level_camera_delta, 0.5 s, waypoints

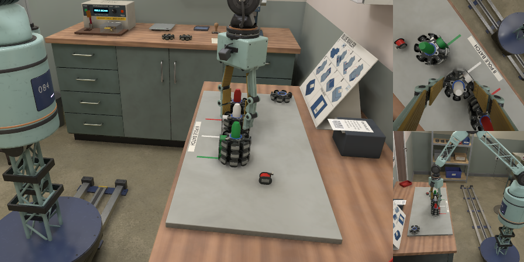R 127 440 944, 0 100 0, -61 -1 79, 86. Base. Camera 1384, 1 46 89, 100 -1 0

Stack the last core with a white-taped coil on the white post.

R500504500499501500511
